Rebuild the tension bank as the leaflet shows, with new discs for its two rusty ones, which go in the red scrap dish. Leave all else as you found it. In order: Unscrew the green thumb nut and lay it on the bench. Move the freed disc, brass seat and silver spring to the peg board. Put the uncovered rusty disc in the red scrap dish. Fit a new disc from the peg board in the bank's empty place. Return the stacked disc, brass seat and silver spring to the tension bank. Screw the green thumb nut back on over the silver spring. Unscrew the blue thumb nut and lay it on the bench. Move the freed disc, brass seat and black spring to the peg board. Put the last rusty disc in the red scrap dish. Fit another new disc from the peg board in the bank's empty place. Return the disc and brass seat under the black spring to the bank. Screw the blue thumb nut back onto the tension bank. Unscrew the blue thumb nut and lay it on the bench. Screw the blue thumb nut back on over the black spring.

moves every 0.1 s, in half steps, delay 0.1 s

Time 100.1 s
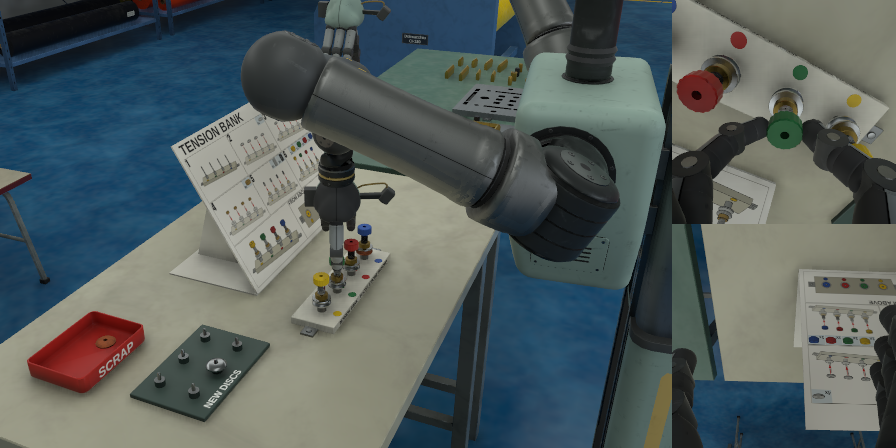C527 R504599623500600499469499405126t500425645i523574647m500574647r477574647e577527604 L499653517501600503487503401021t500521645i523404635m500482647r477405636e486554447

L501498498500620500500i500501500
L501500498500618500500i500499499r500502501e514478512
L501500498500618500500
L501498498500618500500r500503502
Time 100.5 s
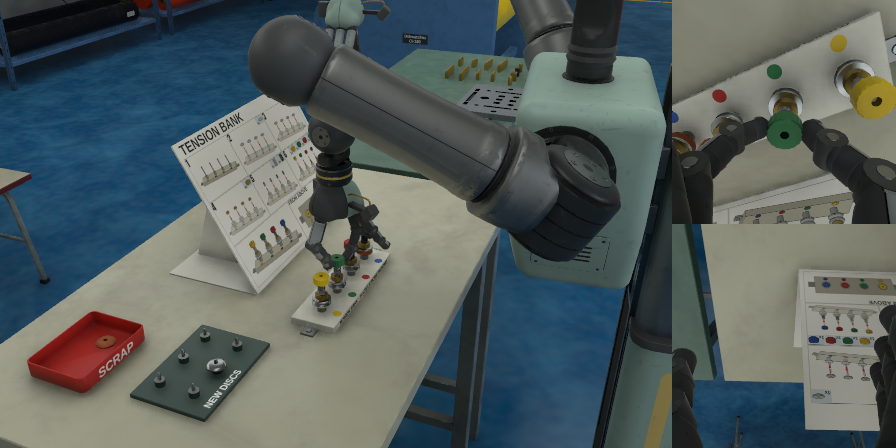C527 R504599623500600499469499405126t500425645i523574647m500574647r477574647e577527604 L499654516503600502414503448020t500521645i523410640m500482647r477409638e489550448

L501498498500616500500r500503502e518476520
L500498500500618500500
L503498499500620500500
L503500499500618500500e522474520
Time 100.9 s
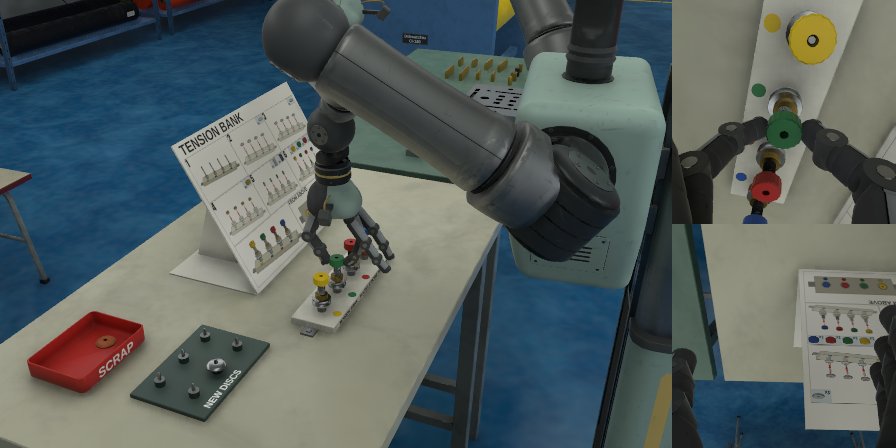C527 R504598623500600499469499405126t500425645i523574647m500574647r477574647e577527604 L499653516503600498411504545021t500520645i523410640m500482647r477413641e493543453

L503500499500618500500
L503498499500618500500
L503498499500618500500e525476519
L503498497500620500500
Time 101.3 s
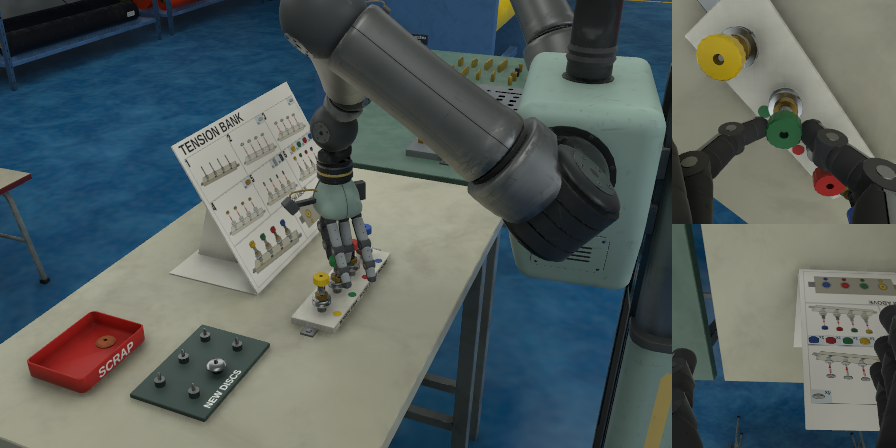C527 R504599623500600499469499405126t500425645i523574647m500574647r477574647e577527604 L499654517501600497468504595020t500520645i523410640m500482647r477413641e497539456

L503498497500618500500
L503500497500618500500e525478513
L503500497500616500500
L503498497500616500500
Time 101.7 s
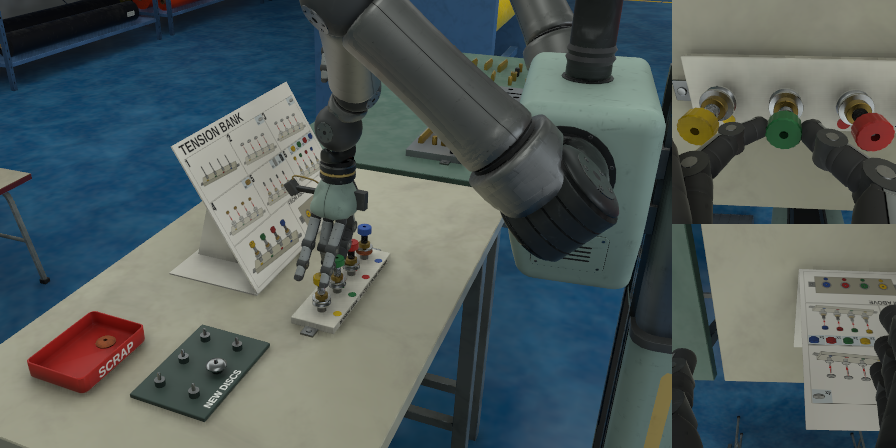C527 R504599623500600499469499405126t500425645i523574647m500574647r477574647e577527604 L499654517497600497565504576020t500520645i523410640m500482647r477413641e505532460

L502498496500618500500e524480510
L502500496500618500500
L502498496500602500500t500498499i500498499m500504499
L502498496500572500500t500499500i500499500m500500501
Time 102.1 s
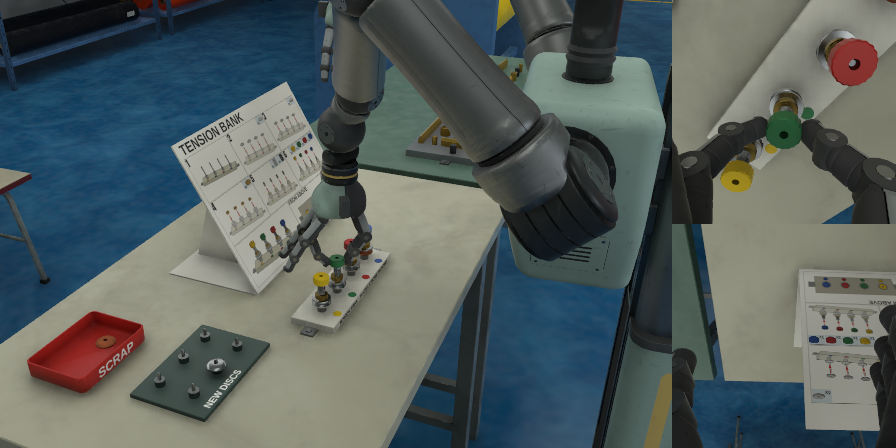C527 R504598623499600499469499405126t500425645i523574647m500574647r477574647e577527604 L499654517496600500600504499021t500520645i523410640m500482647r477413641e510528461

L502498496500516500500t500501500m500499500
L502500496500446500500t500501500
L501500498500402500500t500502500m500499499e463530489
L501498498500388500500
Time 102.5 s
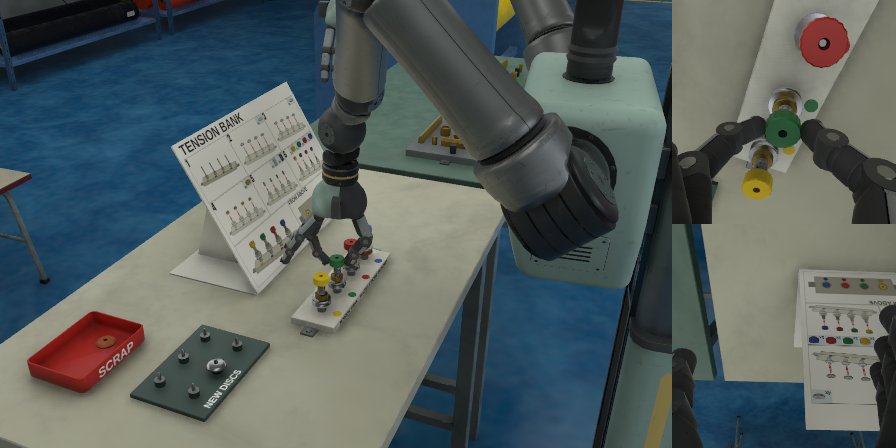C527 R504598623499600499469499405126t500425645i523574647m500574647r477574647e577527604 L499654517496600500600504507024t500521645i523411640m500480647r477413641e506530460

L499498497500388500500t500505500m500495500r500499499
L501498498502386501500t500505500i500493495m500496500r500492495
L503500499502388501500t500503500i500491493r500488492
L503500499500390500500i500493495r500489492e477524497
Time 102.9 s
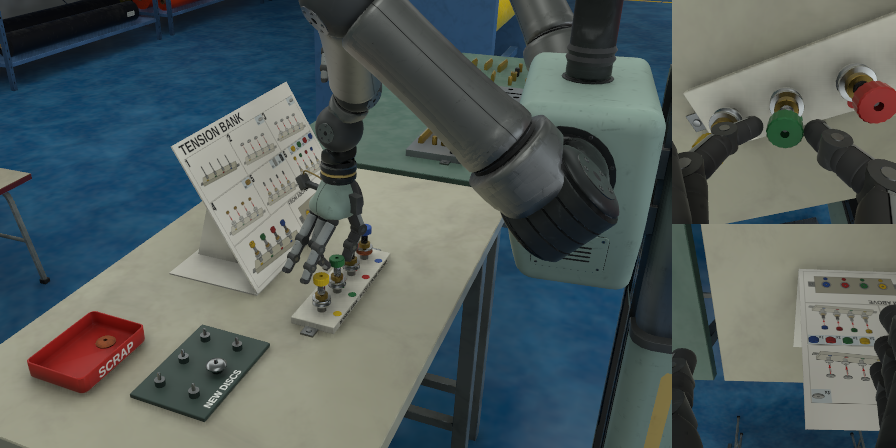C527 R504599623499600499469499405126t500425645i523574647m500574647r477574647e577527604 L499654517498600498559503581032t500526645i523408638m500476647r477408638e500536457

L501498498500390500500
L501498498500388500500i500496497r500496496
L501500498500388500500i500496496r500497497e480526492
L501500498500386500500i500496496r500497497
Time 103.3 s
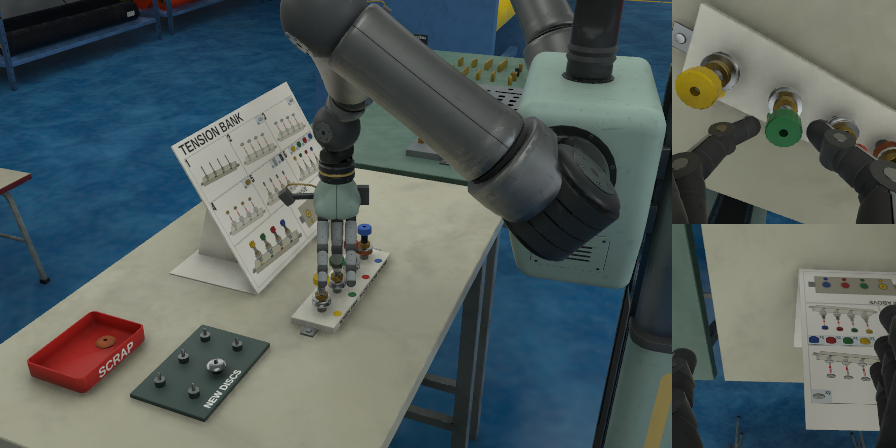C527 R504599623499600499469499405126t500425645i523574647m500574647r477574647e577527604 L499654517501600497479503598033t500526645i523403634m500475647r477401632e495541455

L502498496500388500500i500496496
L502498496500390500500i500498498e480524485
L502498496499388502500i500497498
L501500498499388502500
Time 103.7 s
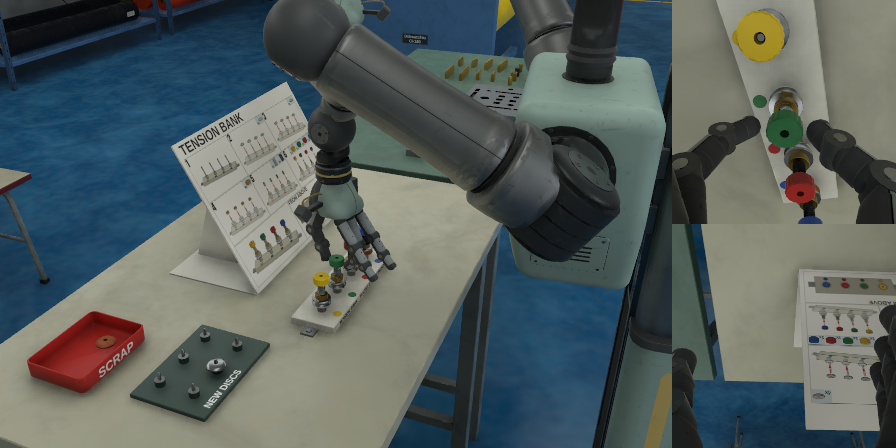C527 R504598623500600499469499405126t500425645i523574647m500574647r477574647e578527604 L499654517503600498418504557033t500526645i523404634m500475647r477401632e492545452

L503500499502388501500e483526484
L502498496502386501500i500496497r500496496
L502498496500388500500i500496496
L503498499500388500500i500496496e489520491
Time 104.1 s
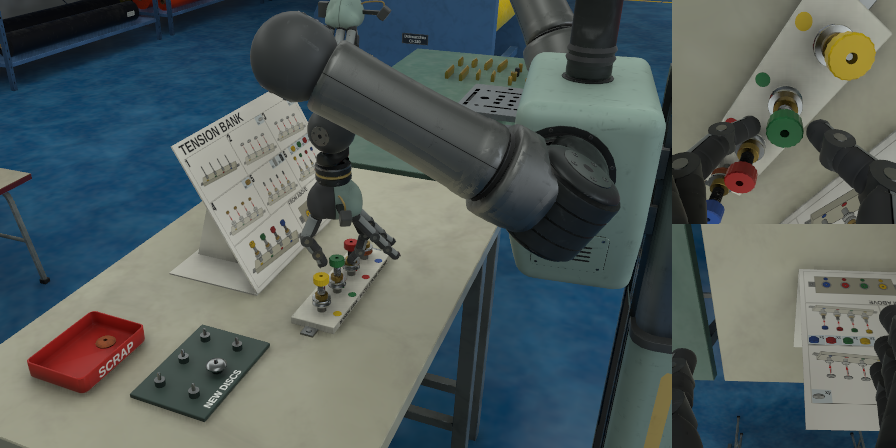C527 R504599623500600499469499405126t500425645i523574647m500574647r477574647e578527604 L499654517503600501407503464033t500526645i523401633m500475647r477401632e487552448

L502500496500390500500e496506494
L502498496500388500500
L503498499502388501500i500499499e492516494
L503500497502388501500
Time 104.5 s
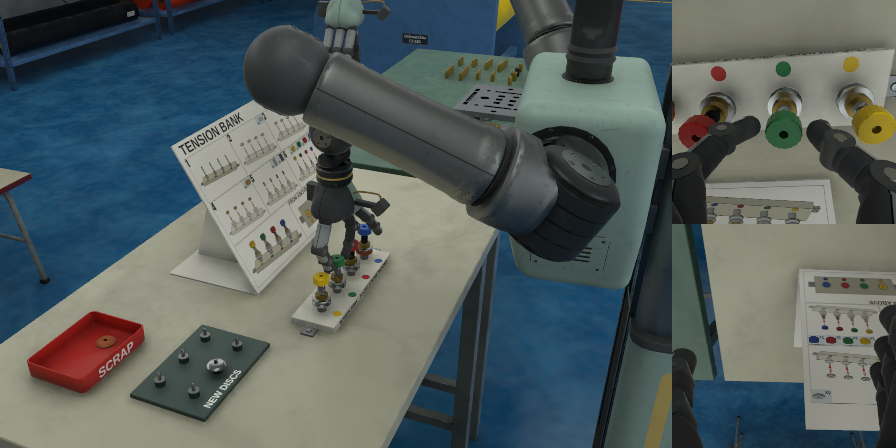C527 R504598623499600499469499405126t500425645i523574647m500574647r477574647e578527604 L499653517502600503455503411033t500526645i523398629m500475647r477401632e486554447

L502498496500388500500t500496500m500505500r500497497e493516501
L501498498500388500500t500494500m500506500
L501500498500414500500m500506500
L503500499502460501500t500494500m500506500
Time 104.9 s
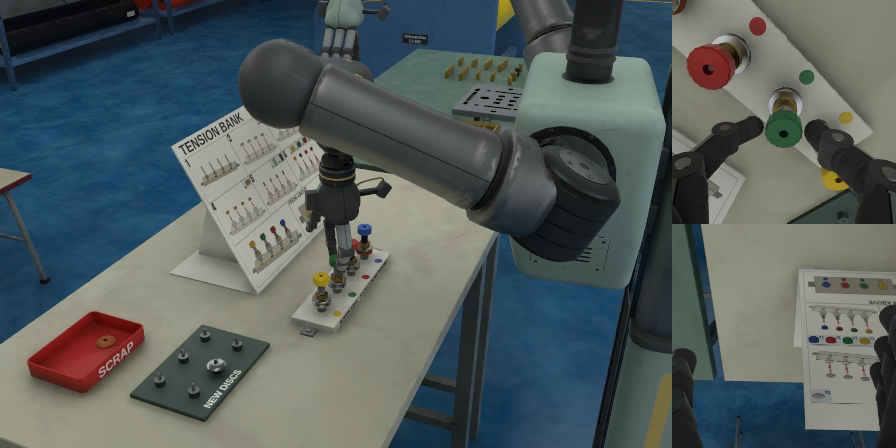C527 R504598623499600499469499405126t500425645i523574647m500574647r477574647e578527604 L499654517499600503546503411025t500522645i523398629m500479647r477401632e484558447

Lt500499500m500506500
L503498497500500500500t500497499m500504499
Lt500495498i500503503m500508497r500499499
Li500505504r500501501
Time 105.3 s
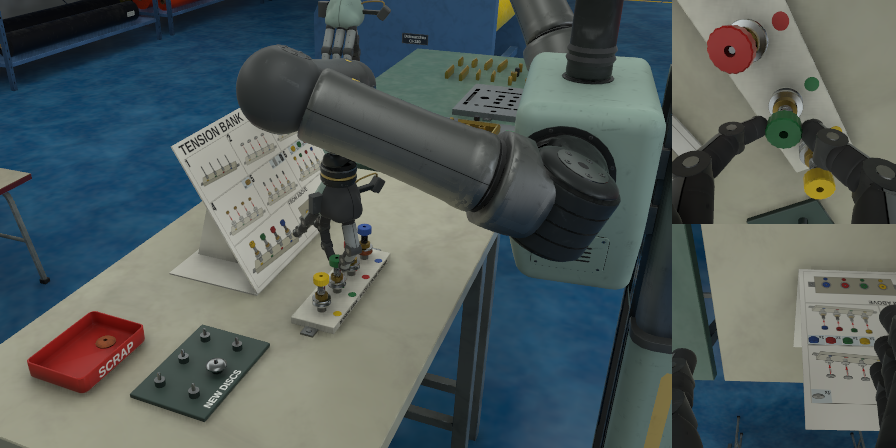C527 R504599623500600499469499405126t500425645i523574647m500574647r477574647e578527604 L499654517498600503554503416021t500520645i523398629m500482648r477402633e484559447

L502498496500526500500t500494498i500506505m500509497r500502502
L502498496500574500500i500506505r500502502e505486498
L501498498500606500500i500506505r500502502
L501498498500616500500i500507505
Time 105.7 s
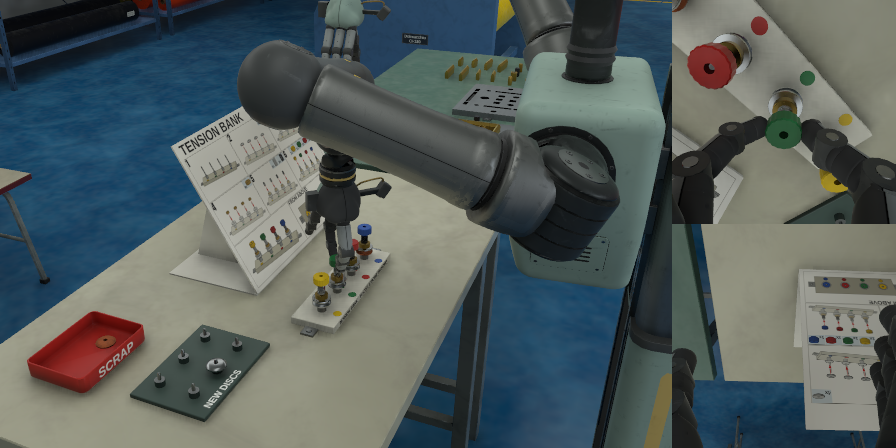C527 R504598623500600499469499405126t500425645i523574647m500574647r477574647e578527604 L499654517500600503510503401020t500520645i523405635m500482647r477405636e485556447

L501498498500616500500e508482501
L501498498500616500500
L501498498500618500500i500504502r500501501e511478509
L501498498500616500500
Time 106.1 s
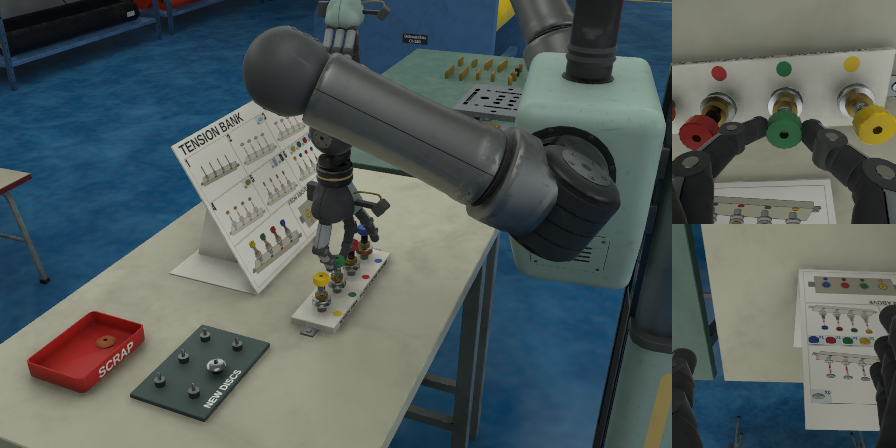C527 R504598623500600499469499405126t500425645i523574647m500574647r477574647e578527604 L499654517503600502429503430020t500520645i523411639m500482647r477406636e487552447

L501498498500616500500
L503498499500618500500e516476518
L503498499500618500500
L503498499500616500500
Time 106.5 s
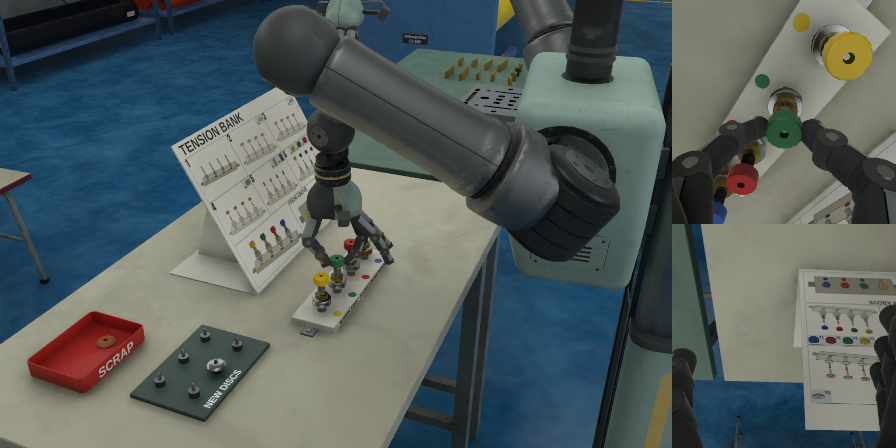C527 R504599623500600499469499405126t500425645i523574647m500574647r477574647e578527604 L499654517504600499401504511020t500520645i523413640m500482647r477407637e491547451

L503498499500618500500e521474522
L503498499500618500500
L503498499500618500500
L503498499500618500500e523474518
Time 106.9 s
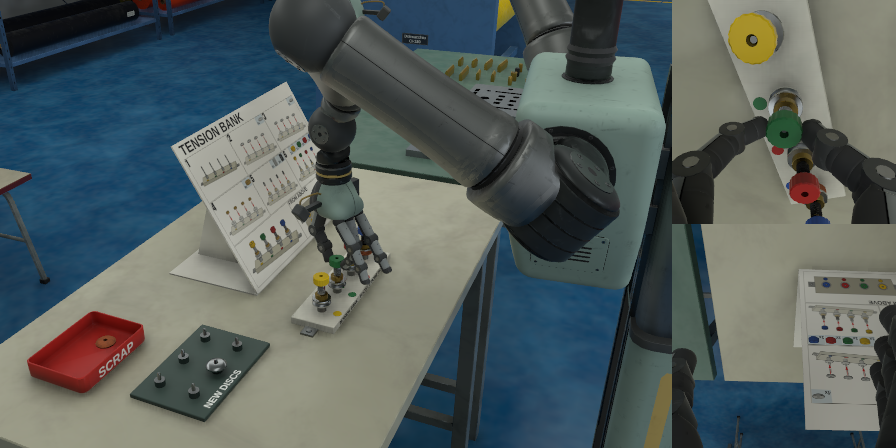C527 R504599623500600499469499405126t500425645i523574647m500574647r477574647e578527604 L499654517502600497437504578020t500520645i523413640m500482647r477407637e494543454

L503498497500590500500
L503498497500542500500
hold
hold
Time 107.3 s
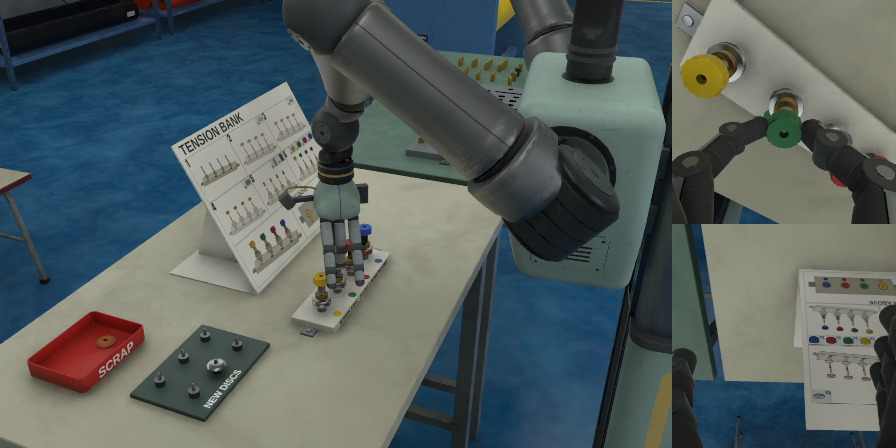C527 R504599623500600499469499405126t500425645i523574647m500574647r477574647e578527604 L499654517501600496484504599020t500520645i523413640m500482647r477407637e498539456

L503498497502516501500
L503498499502534501500
L503498499500538500500
L503498497500538500500
